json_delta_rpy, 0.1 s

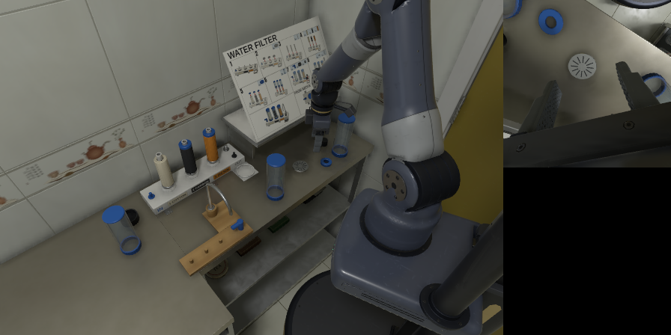R 344 -252 926, 3 1 -100, -40 92 0, 65. Base. Camera 141 544 1614, 35 -62 -71, -89 -46 -3

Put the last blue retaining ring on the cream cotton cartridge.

{"arm": {"position": {"x": -8.1, "y": -16.5, "z": -13.8}, "rotation": {"roll": -0.1, "pitch": 0.4, "yaw": 3.3}}}
